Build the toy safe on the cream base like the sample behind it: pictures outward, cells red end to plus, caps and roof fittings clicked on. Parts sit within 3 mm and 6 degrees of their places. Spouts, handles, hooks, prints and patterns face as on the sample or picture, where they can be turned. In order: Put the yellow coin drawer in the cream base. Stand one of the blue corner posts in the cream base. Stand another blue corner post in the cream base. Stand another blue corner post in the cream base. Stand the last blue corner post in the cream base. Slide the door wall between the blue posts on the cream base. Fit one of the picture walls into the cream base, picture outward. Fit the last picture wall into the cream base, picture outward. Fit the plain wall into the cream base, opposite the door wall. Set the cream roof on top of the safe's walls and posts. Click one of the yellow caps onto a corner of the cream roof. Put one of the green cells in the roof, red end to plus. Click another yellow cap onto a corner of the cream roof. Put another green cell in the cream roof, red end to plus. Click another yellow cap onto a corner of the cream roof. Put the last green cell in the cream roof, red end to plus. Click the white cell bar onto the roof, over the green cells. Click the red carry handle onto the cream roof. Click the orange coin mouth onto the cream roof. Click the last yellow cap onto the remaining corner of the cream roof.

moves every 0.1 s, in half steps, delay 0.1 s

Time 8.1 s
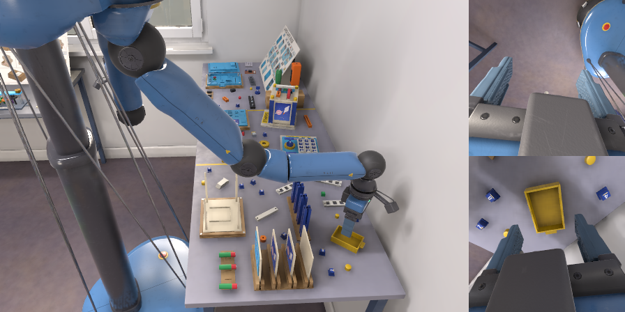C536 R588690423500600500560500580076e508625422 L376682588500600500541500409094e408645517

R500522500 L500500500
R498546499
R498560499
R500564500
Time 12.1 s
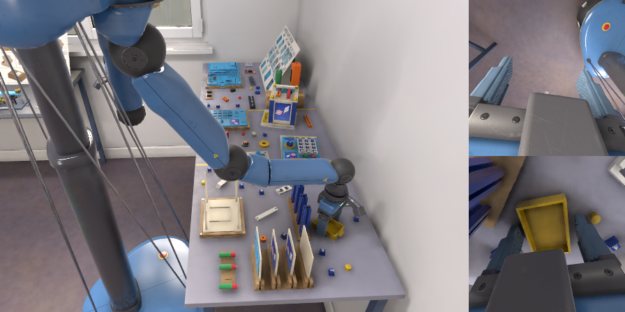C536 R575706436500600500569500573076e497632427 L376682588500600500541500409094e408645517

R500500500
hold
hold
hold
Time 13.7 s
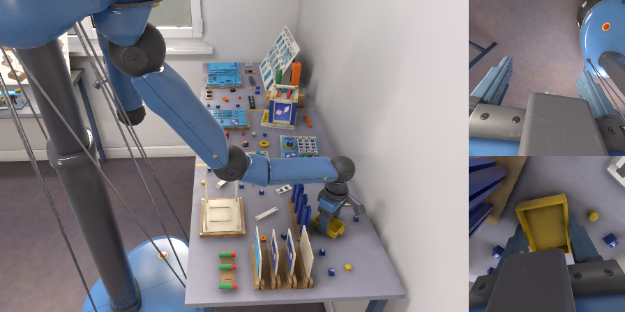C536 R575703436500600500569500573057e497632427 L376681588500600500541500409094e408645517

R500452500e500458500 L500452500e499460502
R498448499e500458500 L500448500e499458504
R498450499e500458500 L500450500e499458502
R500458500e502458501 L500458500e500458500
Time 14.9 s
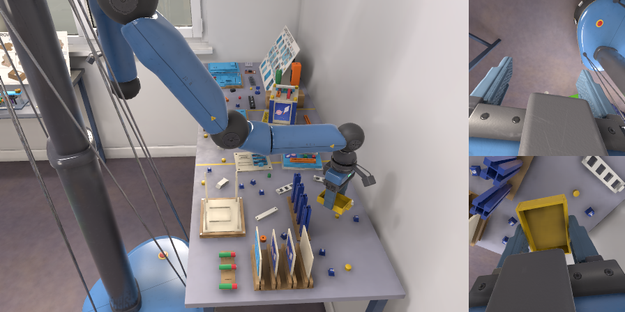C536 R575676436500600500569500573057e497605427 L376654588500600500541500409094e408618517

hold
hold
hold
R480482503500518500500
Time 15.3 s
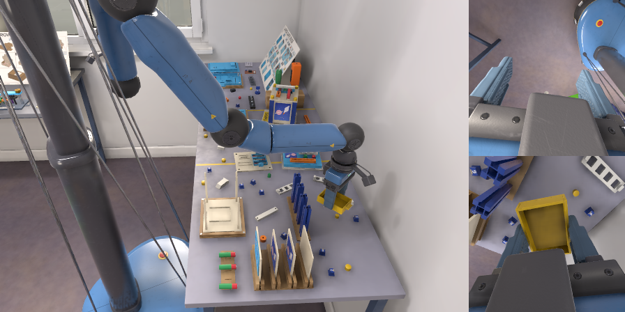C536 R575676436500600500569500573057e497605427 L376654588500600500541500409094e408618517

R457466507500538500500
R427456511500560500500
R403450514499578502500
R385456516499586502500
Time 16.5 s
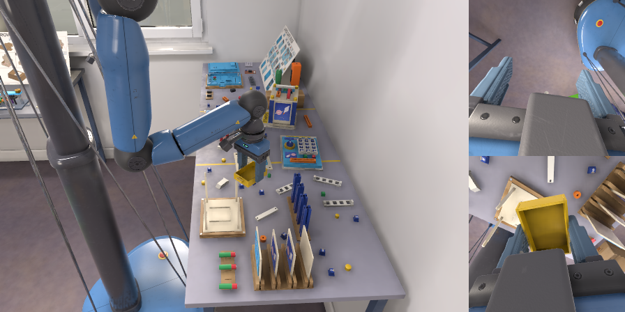C536 R506657445500600499557499418057e434616415 L376654588500600500541500409094e408618517

R399518513502582501500
R417536511502570501500
R437556508502552501500
R464574504502530501500
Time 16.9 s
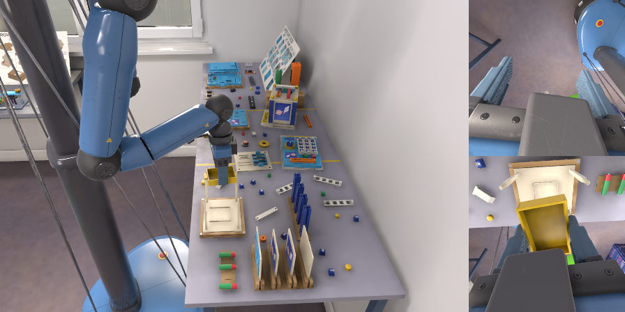C536 R488663447500600499513499401057e423612405 L376654587500600500541500409094e408618517

R489590502502512501500
R497596501
R500596500
R500580500
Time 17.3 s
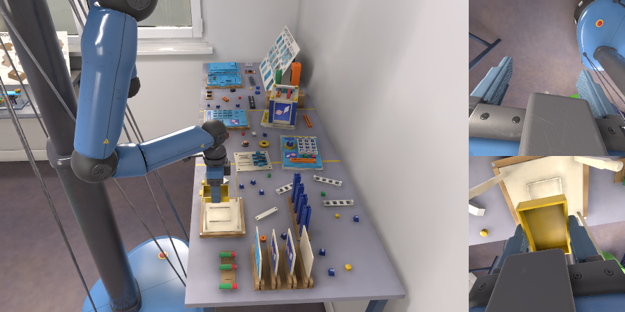C536 R485683448499600500503500400057e422611401 L376654587500600500541500409094e408618517

R500560500
R500534500
hold
hold
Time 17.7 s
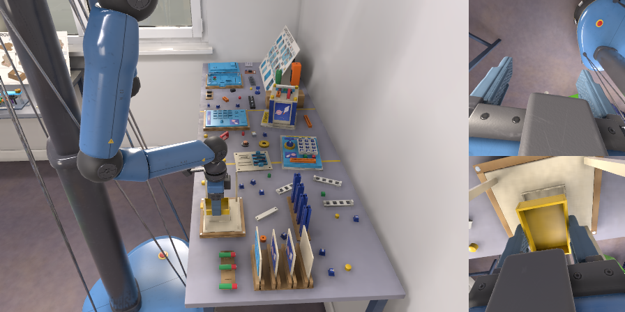C536 R485695448499600500504500400057e424612403 L376654588500600500541500409094e408618517

R501512498
R501524498
R501524498498500499500
R503518499
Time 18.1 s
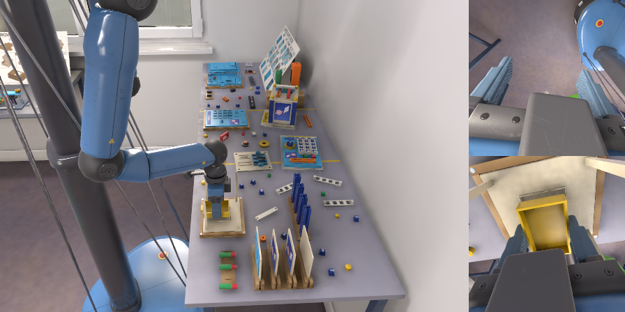C536 R485698447499600500504500400057e424612404 L376654588500600500541500409094e408618517

R500514500
R500514500
R500508500
hold
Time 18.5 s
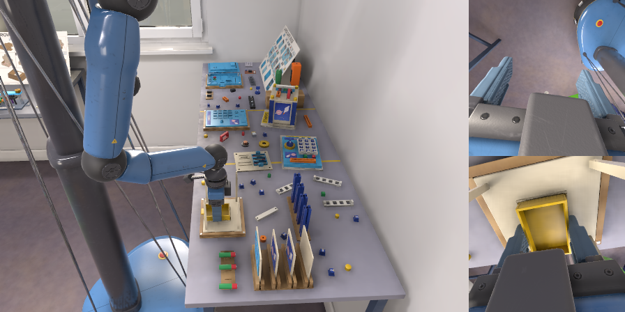C536 R486701447500600500504500400057e426612404 L376654587500600500541500409094e408618517

hold
R500498500500500500513
hold
hold
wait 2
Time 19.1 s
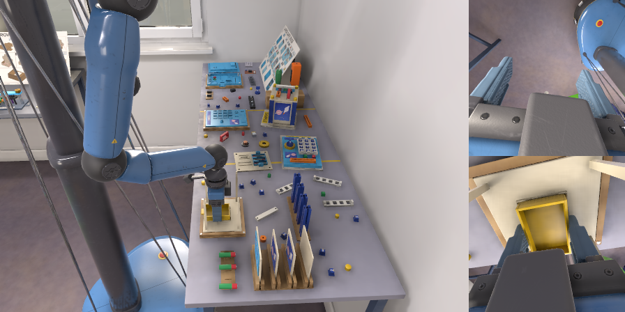C536 R486701447500600500504500400064e426612404 L376654587500600500541500409094e408618517

hold
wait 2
R500476500
R500448500
R500418500
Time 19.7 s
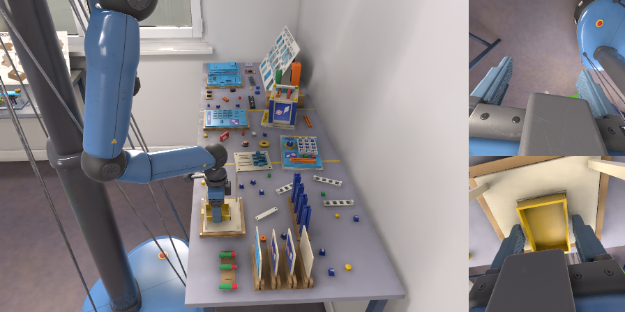C536 R486698447500600500504500400070e424612403 L376654588500600500541500409094e408618517

R500396500
R500392500
R502402501499500502466
R506424502499508502500
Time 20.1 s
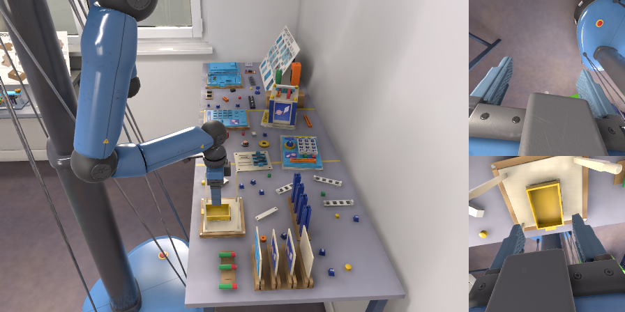C536 R486678447500600500504500400070e421610401 L376654587500600500541500409094e408618517

R516446504500520500500
R543458512500540500500
R572464519500562500500
R599482527500572500500
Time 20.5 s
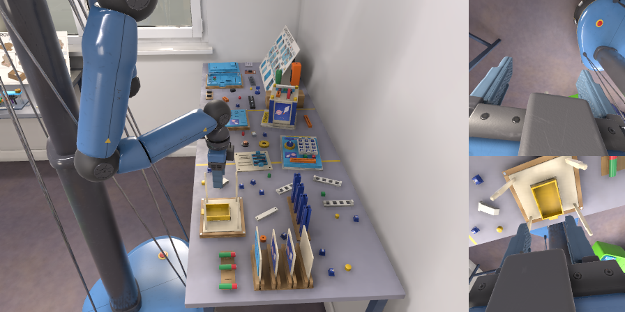C536 R490665449500600500487500401044e424612405 L376654587500600500541500409094e408618517

R615502531500574500500
R621514531498572499500
R619520530498570499500
R617524530500570500500
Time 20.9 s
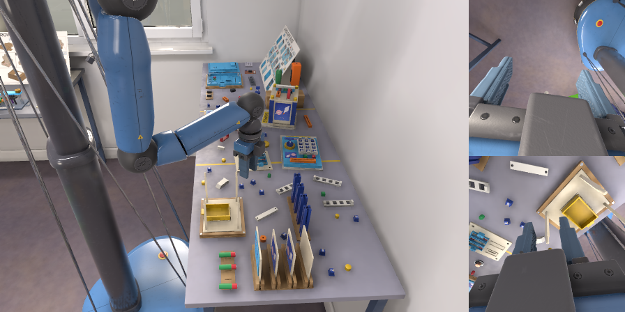C536 R514664455499600500436499423036e444617419 L376654588500600500541500409094e408618517

R615528529501572498500
R611528529501572498500
R603528528501568498500
R581522522499550497500
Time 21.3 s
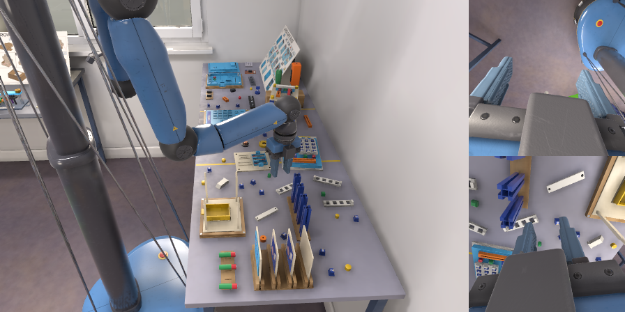C536 R540670461499600500405499468036e467616430 L376654587500600500541500409094e408618517

R554514514499534497500
R525506507501518498500
R506502502
R498500499
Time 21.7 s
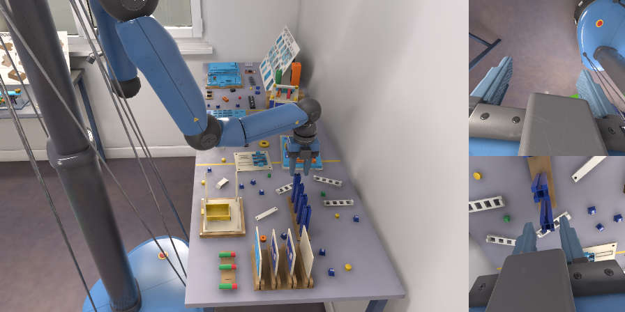C536 R553673465499600499400499496036e479612434 L376654588500600500541500409094e408618517

hold
R500504500
R500526500
R500550500
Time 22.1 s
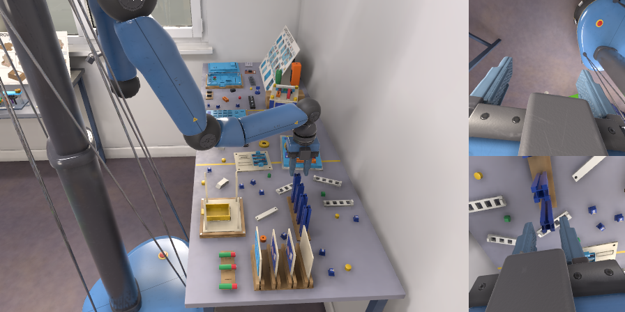C536 R553674465500600500400500496036e479612434 L376654587500600500541500409094e408618517

R500568500
R498574499
R498556499
R500532500501500498474
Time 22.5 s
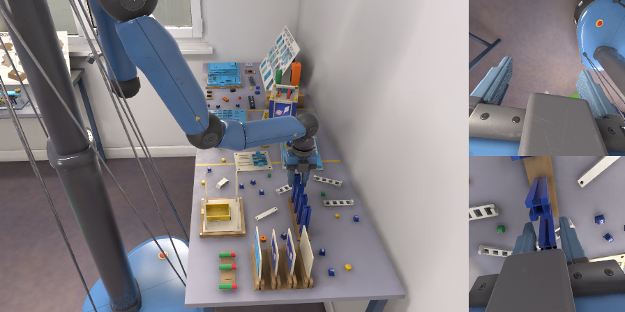C536 R553689465499600500400499496036e482611435 L376654588500600500541500409094e408618517

R502514501
R500504500
hold
hold
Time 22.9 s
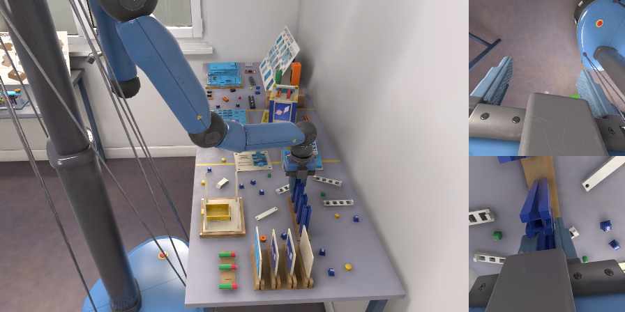C536 R553692465500600500400500496023e482611435 L376654588500600500541500409094e408618517

R500500500
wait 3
R500478500
R498454499
R492434499
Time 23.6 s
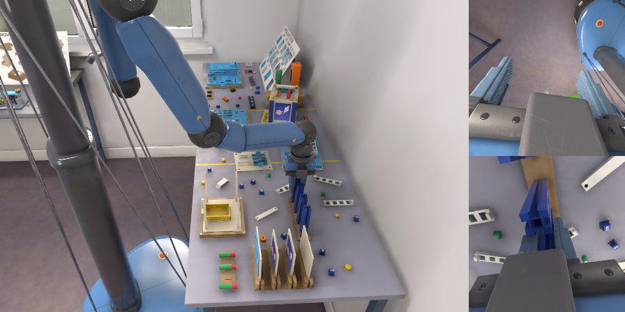C536 R553689465500600500400500496023e480612435 L376654588500600500541500409094e408618517

R481420499
R454414497
R427416496
R408424495
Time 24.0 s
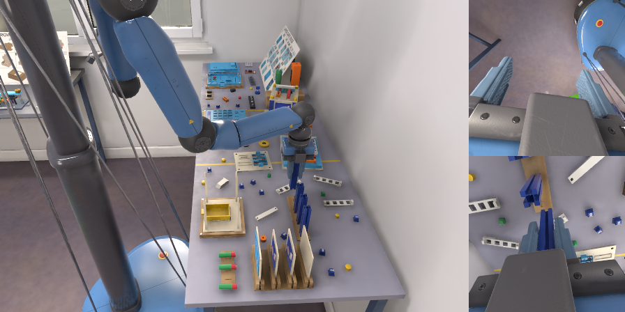C536 R548674465501600500400501496023e474614432 L376654588500600500541500409094e408618517

R401430495
R395438494
R393448494
R391464493
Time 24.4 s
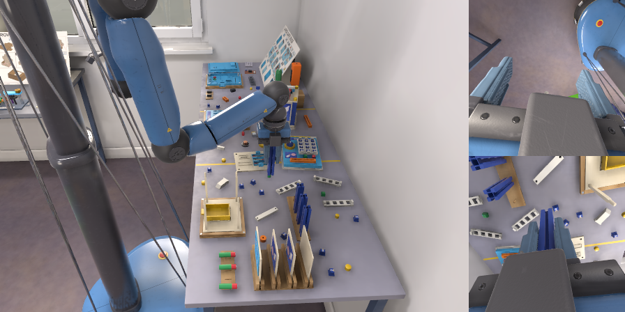C536 R524657463501600500400501496023e454618424 L376654588500600500541500409094e408618517

R396480493
R419496495
R446508496
R475508499
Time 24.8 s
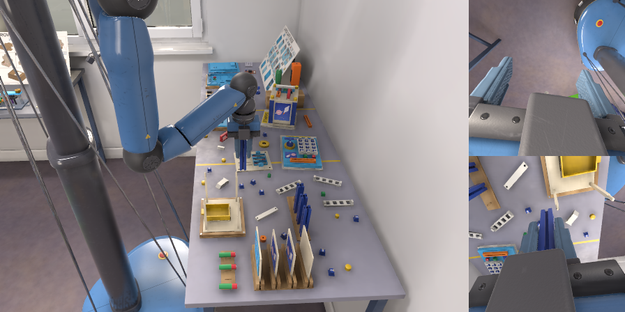C536 R504653462501600500400501496023e442617415 L376654587500600500541500409094e408618517

R494504500
hold
hold
R499508502
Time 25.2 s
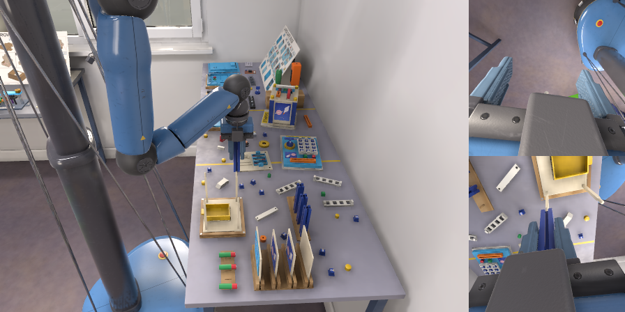C536 R502654462500600500400500496023e441617415 L376654588500600500541500409094e408618517

R499518502
R500524500
R502524501
R502526501
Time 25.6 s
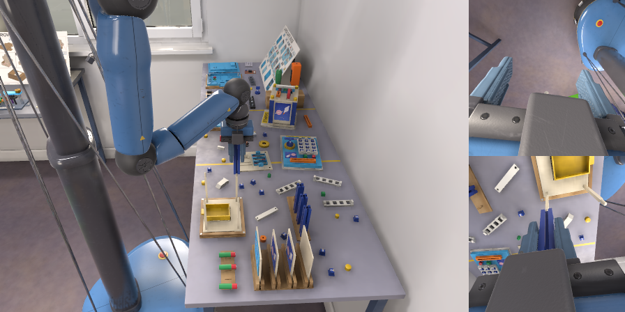C536 R502657462500600500400500496023e440617414 L376654587500600500541500409094e408618517

R500530500
R500548500
R500568500
R500584500
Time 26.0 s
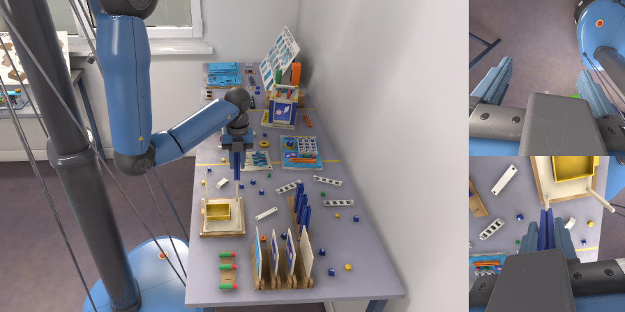C536 R502665462500600500400500496023e440617414 L376654588500600500541500409094e408618517

R500588500
R500574500
R500556500
R498536499
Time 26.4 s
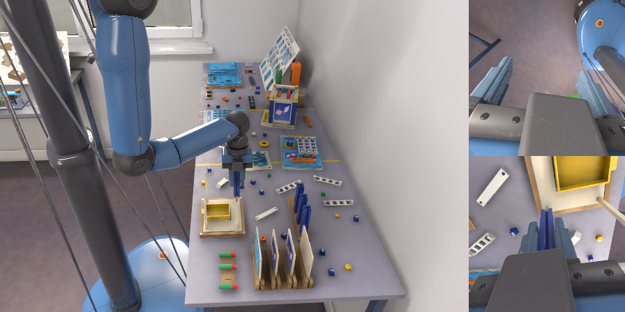C536 R502684462500600500400500496023e439617414 L376654587500600500541500409094e408618517

R498520499500500500513
R500510500
R500504500
hold
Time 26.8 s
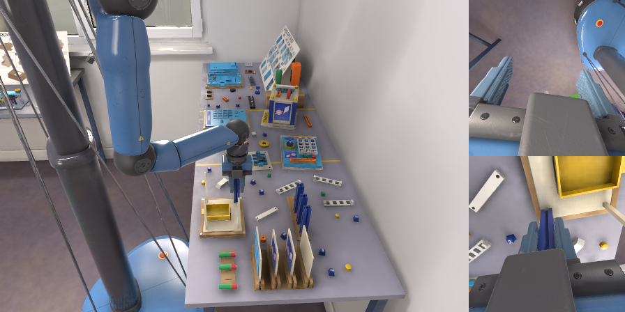C536 R502689462500600500400500496023e440617414 L376654587500600500541500409094e408618517

hold
hold
hold
hold
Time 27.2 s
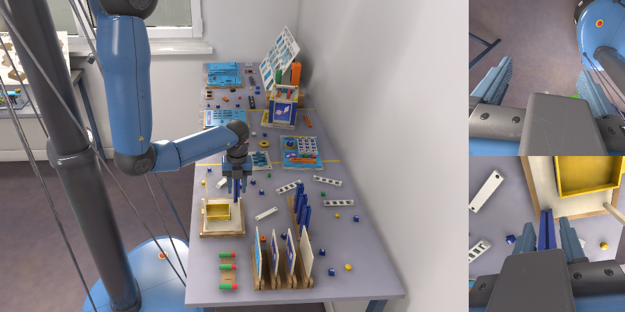C536 R502690462500600500400500496036e440617414 L376654588500600500541500409094e408618517

R500500500
hold
hold
R500476500
R500450500
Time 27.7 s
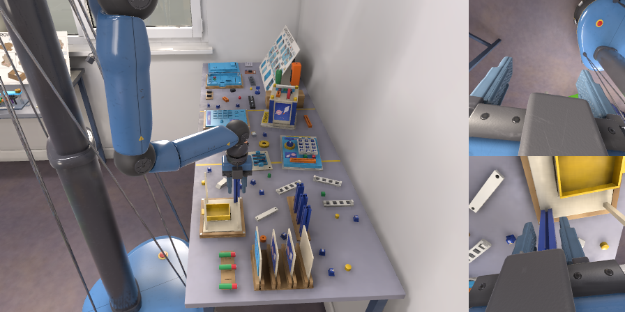C536 R502689462500600500400500496036e440617414 L376654588500600500541500409094e408618517

R500426500
R500412500
R501422498500502500500
R508442497500504500500
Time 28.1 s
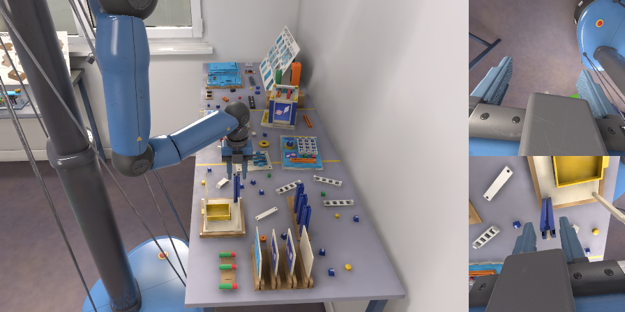C536 R502671462500600500400500497036e439617413 L376654588500600500541500409094e408618517

R534454494500508500500
R562462489500512500500
R591482485
R612504481499498502500
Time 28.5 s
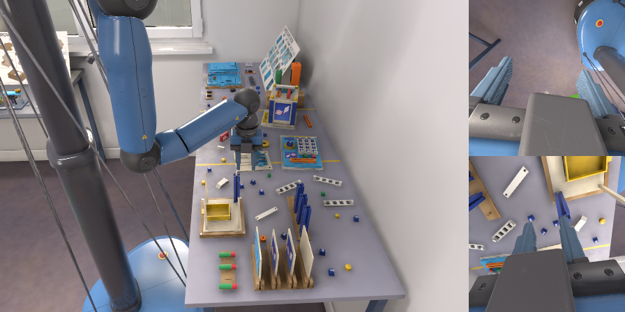C536 R515663460500600500400500503036e447618420 L376654587500600500541500409094e408618517

R618518476499492502500
R618528476498490499500
R611534478499492497500
R601534481
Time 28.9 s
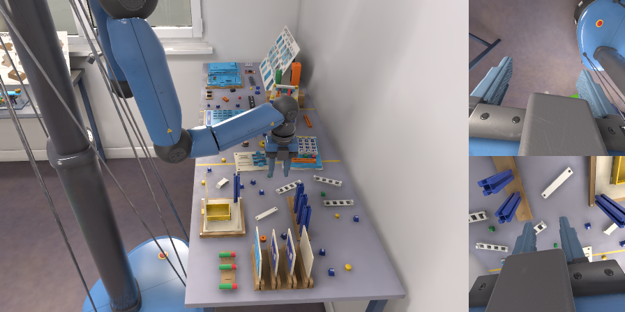C536 R538668455499600500400499498036e461617426 L376654588500600500541500409094e408618517

R578528485
R553520490500498500500
R526510495
hold
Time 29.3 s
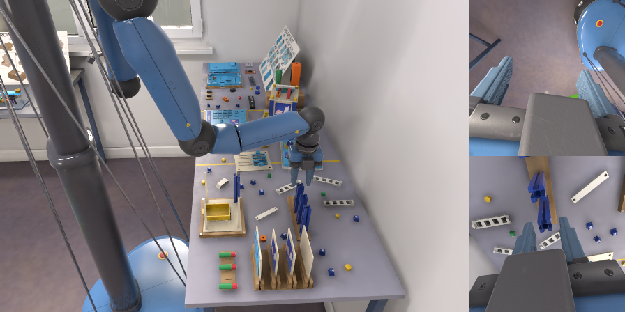C536 R553673452499600500400499496036e477613430 L376654588500600500541500409094e408618517

hold
hold
R500526500
R502554501
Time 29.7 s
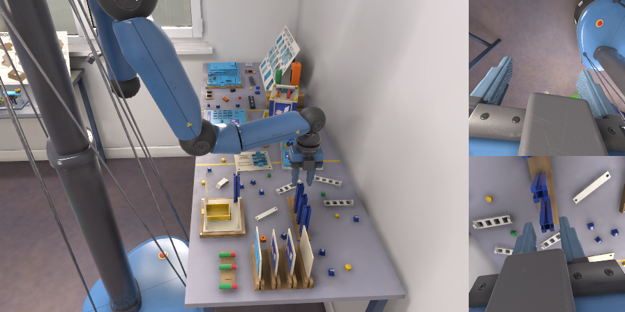C536 R553675452499600500400499496036e477613430 L376654588500600500541500409094e408618517

R502570501
R500574500
R498558499
R498532499501500498474
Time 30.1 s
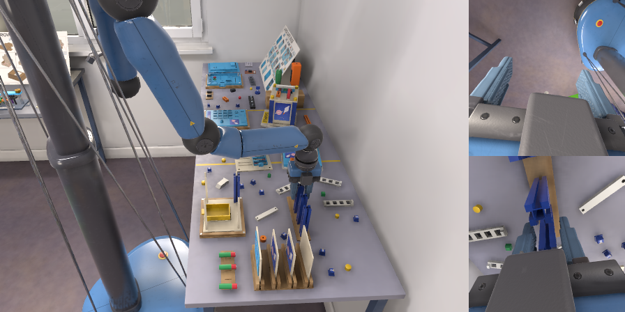C536 R553690452499600500400499496036e479613430 L376654588500600500541500409094e408618517

R500514500
hold
R500500500
hold
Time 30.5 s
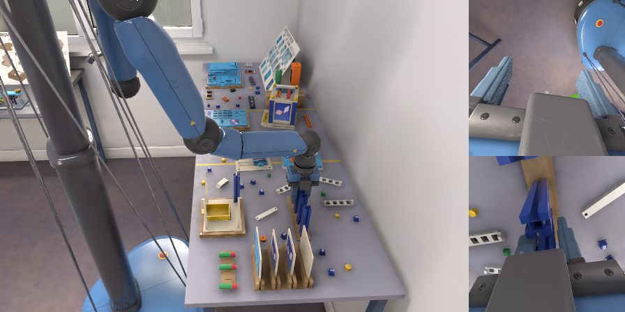C536 R553692452500600500400500496024e479613431 L376654588500600500541500409094e408618517

hold
hold
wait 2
R500478500
R500454500
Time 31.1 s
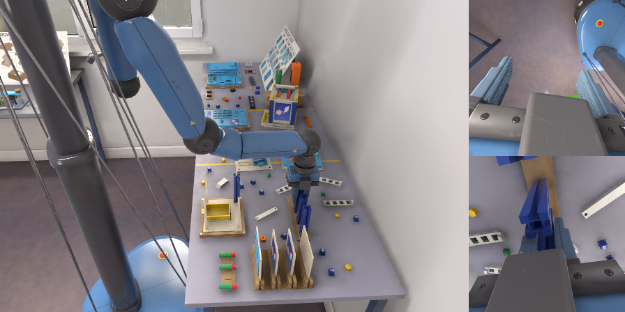C536 R553692452500600500400500496023e479613430 L376654588500600500541500409094e408618517

R492432499
R478420496
R452414492
R425416489
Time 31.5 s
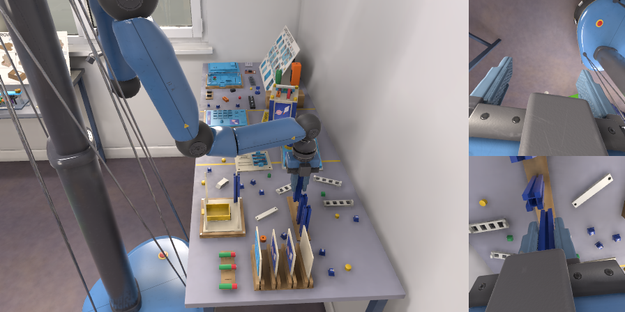C536 R548674451500600500400500496023e471615428 L376654588500600500541500409094e408618517

R407424486
R399434485
R393444489
R388454492
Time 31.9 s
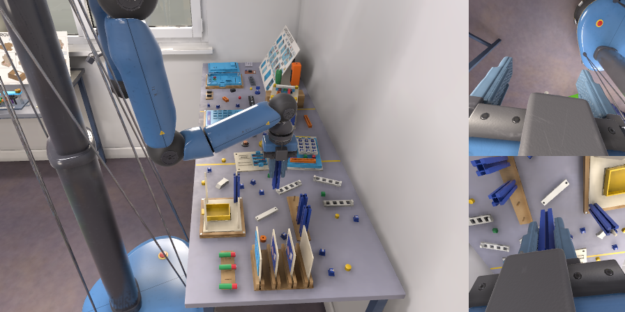C536 R526658449501600500400501496023e452618423 L376654587500600500541500409094e408618517

R383466498
R380474506
R380482518
R382492530
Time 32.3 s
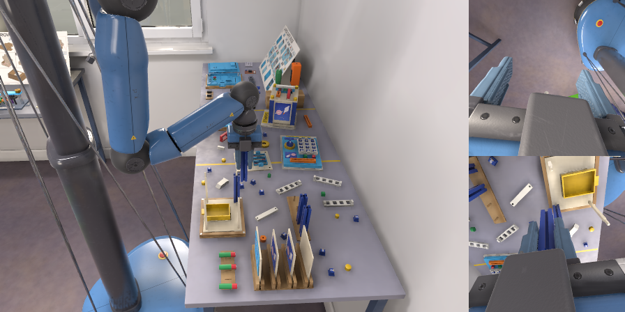C536 R504653449501600500400501496023e437617416 L376654588500600500541500409094e408618517

R388500541
R401506546
R427510541
R453512529
